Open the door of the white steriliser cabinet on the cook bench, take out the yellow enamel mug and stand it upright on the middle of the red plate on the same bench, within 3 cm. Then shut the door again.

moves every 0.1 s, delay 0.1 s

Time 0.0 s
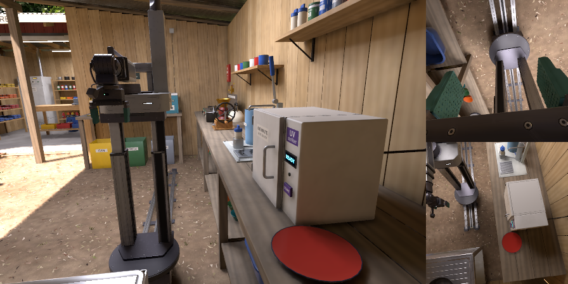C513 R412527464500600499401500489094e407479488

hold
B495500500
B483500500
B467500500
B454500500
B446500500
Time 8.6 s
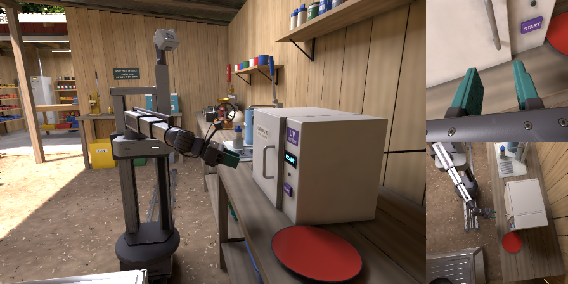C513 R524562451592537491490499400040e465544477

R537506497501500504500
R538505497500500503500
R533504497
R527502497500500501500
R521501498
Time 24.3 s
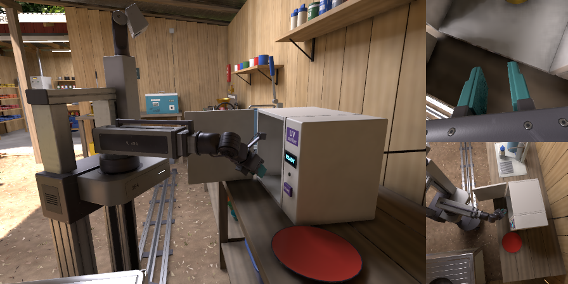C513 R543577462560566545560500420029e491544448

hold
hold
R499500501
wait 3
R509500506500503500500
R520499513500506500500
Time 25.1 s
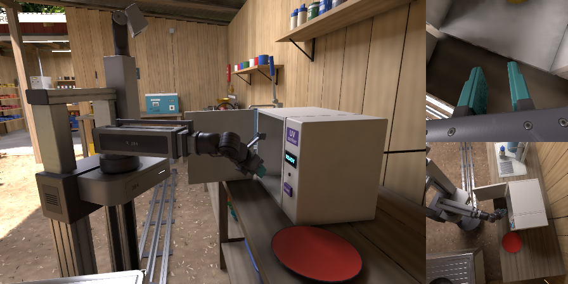C513 R543577462560566544559500420029e490544448

R530499519501508499500
R534498522501509498500
R538498525501511498500
R540497526501512498500
R542497526501512498500
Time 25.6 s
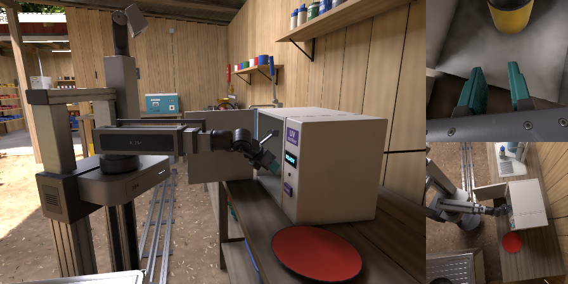C513 R561576473568565535545500411029e501544458

R541497526501512498500
R538497524501511499500
R532497521500509499500
R525498516500507498500
R518499512500505499500
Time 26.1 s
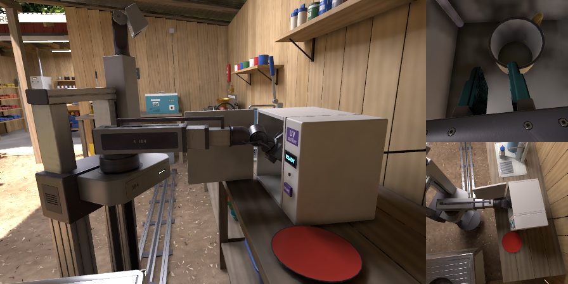C513 R580575485575563522528500404029e518544473

R510499506500503499500
hold
hold
hold
R510500503
R520501506500500500500
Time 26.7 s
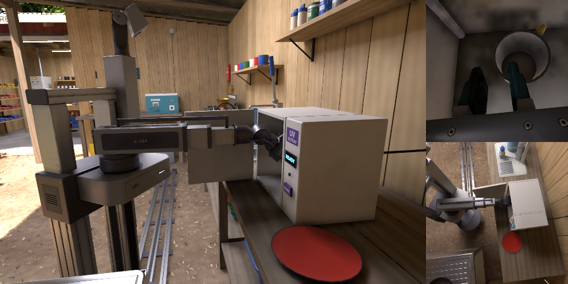C513 R584574488576562519524500403029e522544477

R525504507500500502500
R523507507499500505500
R513513504497500510500
R503518501496500515500
R498517500496500515500
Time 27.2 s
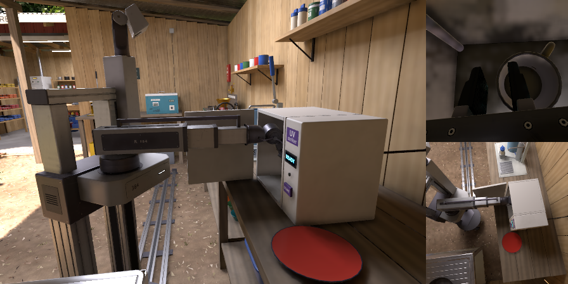C513 R594577490572568518525500403029e534544480

R498513500497500512500
R499508500498500507500
hold
R499501500
hold
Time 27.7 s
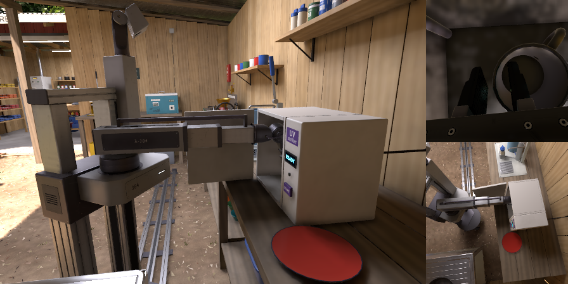C513 R593583490559580515524500403029e540544481

R500500500500500500471
hold
hold
hold
hold
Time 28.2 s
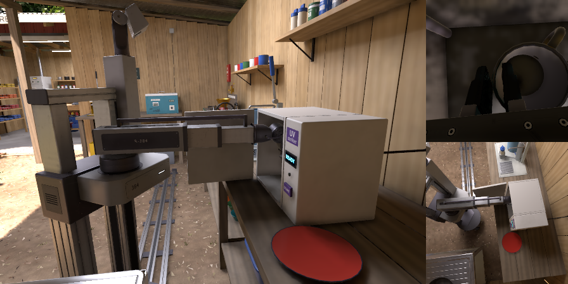C513 R593583490559580515524500403012e540544481

hold
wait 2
R500498500
R500494500e500494500
R500489500e500489500
R500489500e500490500
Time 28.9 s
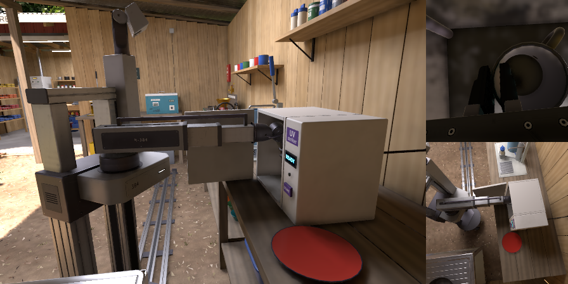C513 R593581490559580515524500403011e540543481

hold
hold
hold
hold
R492500498500503500500
R483500496500506500500
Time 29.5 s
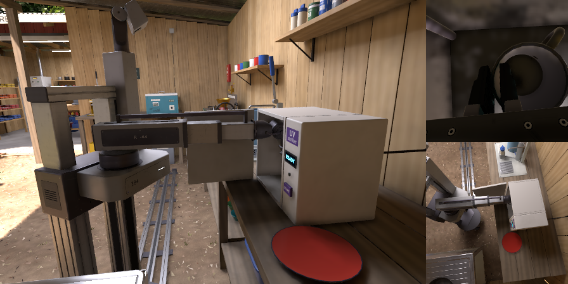C513 R593579490559580515524500403011e540540481

R474499492500509500500
R469500488500510500500
R461500484500512500500
R455500482499513500500
R450500484499513500500
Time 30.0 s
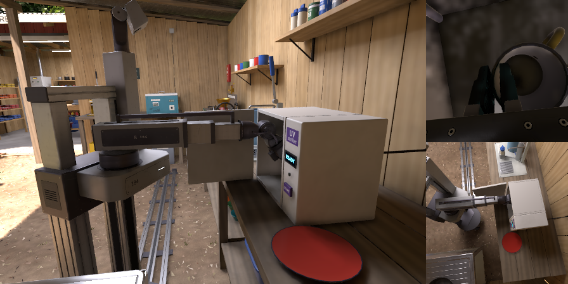C513 R577579485561579504506500400011e520540480

R448500488500513500500
R447500489500515500500
R449500487499517501500
R460501484499518501500
R473500479500518500500
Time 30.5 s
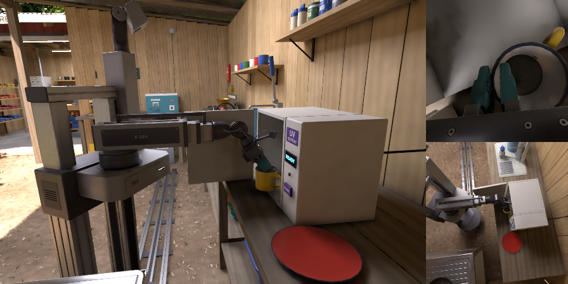C513 R552579479560579489482500402011e499540481

R486500470500519500500
R494500460500518500500
R500500453499512500500
R502500448
R501500446500498500500
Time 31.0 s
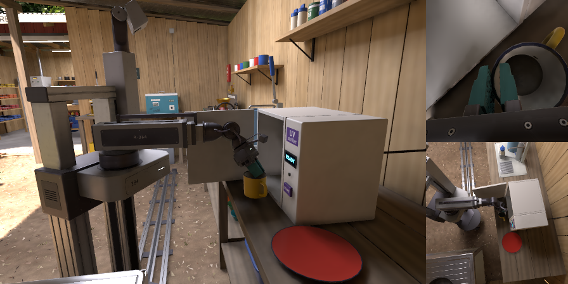C513 R544579461554580473454501411011e493540474

R500500445500492500500
R500500445499488500500
R501500446499485500500
R503500446499483500500
R506500446500482500500
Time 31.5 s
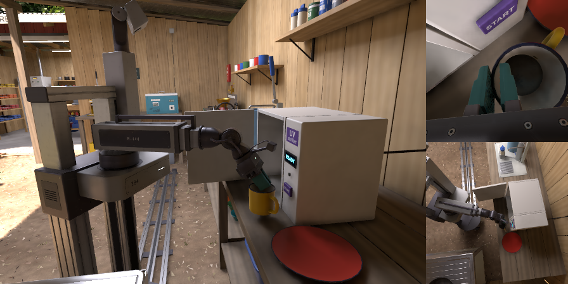C513 R544579430558580483471500404011e493540443

R511499449500482500500
R516499450499482499500
R522500455499482499500
R526500461500483500500
R527500468500486500500
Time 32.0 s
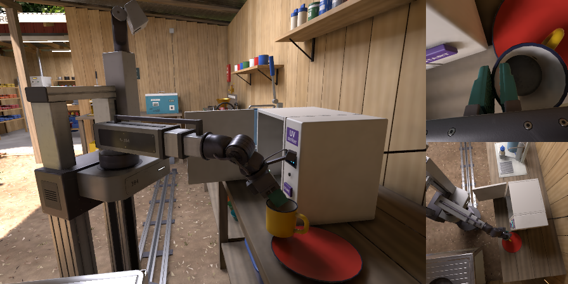C513 R550579407561579500500500400011e500540420

R524500475499489500500
R518500483499491500500
R513500488500493500500
R507499493
hold
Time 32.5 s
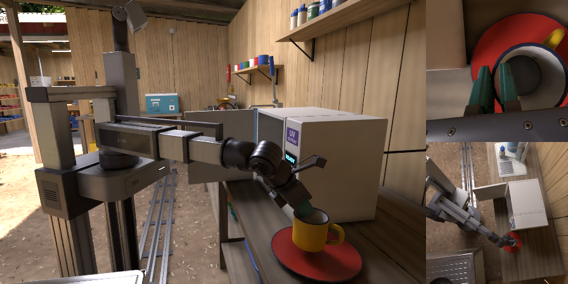C513 R561579395559580513521500402011e512540403

hold
hold
R500502500
R500508500e500508500
R500515500e500515500
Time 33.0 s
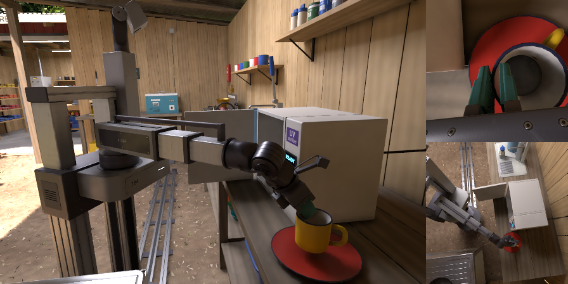C513 R562579394559580513521500402011e513541402

R500518500e500518500
R500513500e500513500
hold
hold
hold
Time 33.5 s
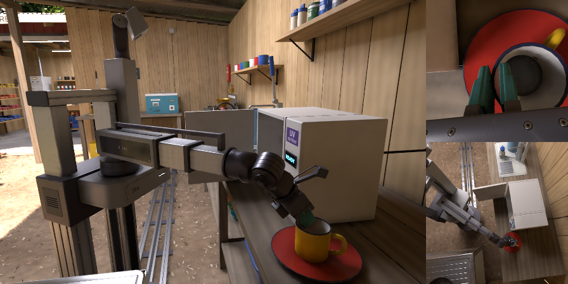C513 R562586394559580513521500402011e513547402

R500500500500499500518
hold
R500500500500500500500
hold
hold
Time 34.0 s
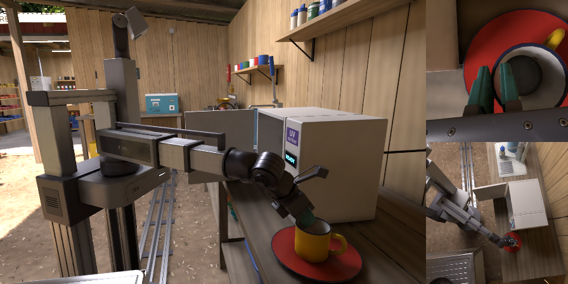C513 R562586394559580513522500402021e513547402

hold
R500499500500500499500
R501495500501500496500
R501491501502500492500
R502486501503500488500
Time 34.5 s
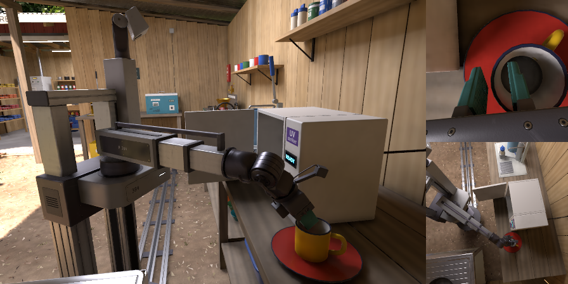C513 R562585394561578513522500402029e512547402

R501481500504500484500
R499477499504500482500
R497474499504501481500
R497472500505502481500
R500472500504502481500
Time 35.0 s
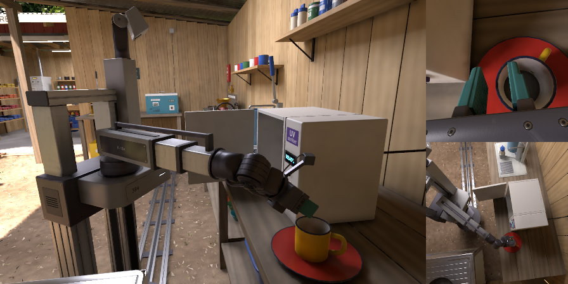C513 R562575394580558517521500402029e504547401

R503471500504502481500
R506473500503503483500
R506478500503503486500
R504484500502502491500
R502491500501501495500
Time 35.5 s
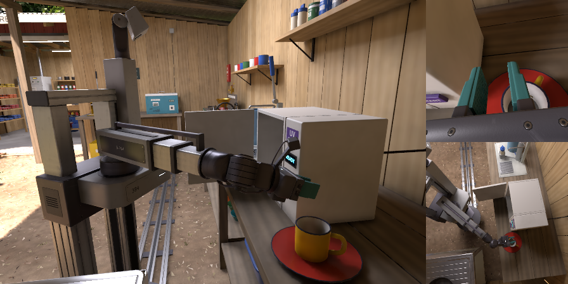C513 R564562394594531516517500401029e499547402

R501497500
hold
hold
B499501499
B497505495
B494510488
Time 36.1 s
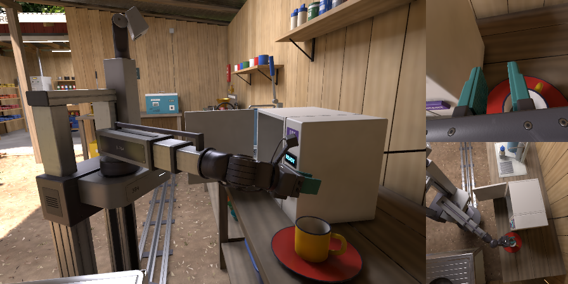C513 R564560394595526515516500401029e498547402

B491515481
B488520475
B484525469
B479530463
B475535458
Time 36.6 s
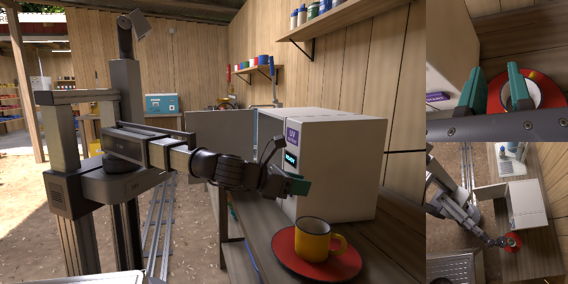C513 R555560392596526507507500400029e488547406

B472539453
R501500501500500500500 B467542448
B461544444
R499499501 B457545441
B454546438
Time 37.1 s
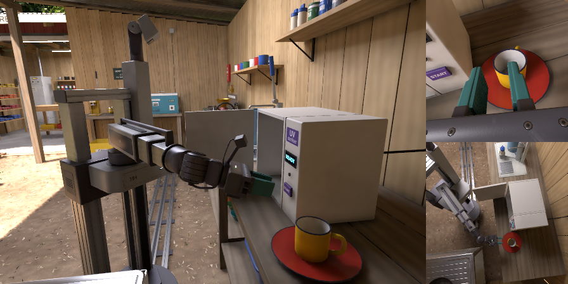C513 R533560392596526491491500400029e472547416

B449546435
B444546433
B441544433
B438541432
B437537433
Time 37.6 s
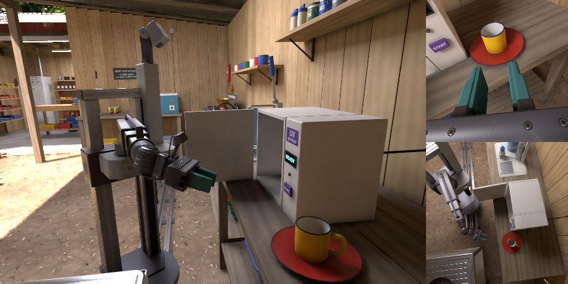C513 R492560401590526466465500406029e436547443

B436534433
B437529436
B438525437
B441521441
B444517444
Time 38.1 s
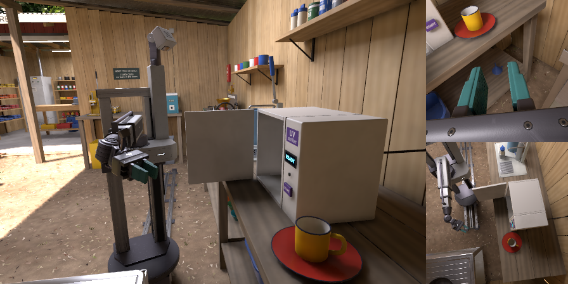C513 R452559417581526447445500416029e409547467

B447513447
B453509452
B457507456
B463505463
B468504468
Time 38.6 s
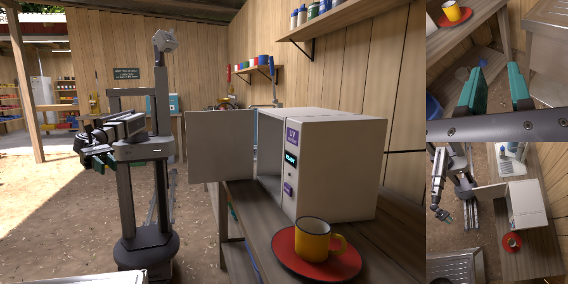C513 R416559436569526433430500428029e383547493

B475502475
B481500481
B488500487
hold
hold
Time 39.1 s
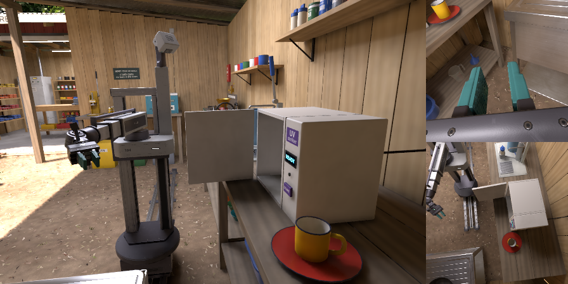C513 R398559446563526427424500435029e371547506

hold
hold
hold
hold
R507500507500504500500
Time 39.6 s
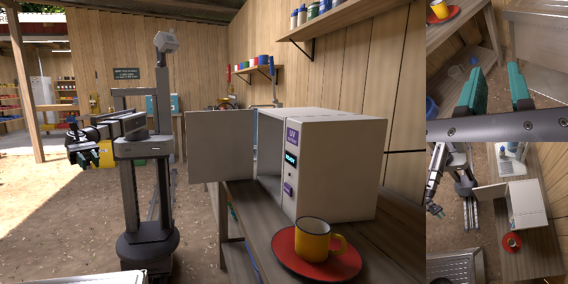C513 R398560446563526427424500435029e371547506

R516501514500508500500
R522502521501512501500
R525503524501514501500
R529503527501516501500
R532503529502517501500
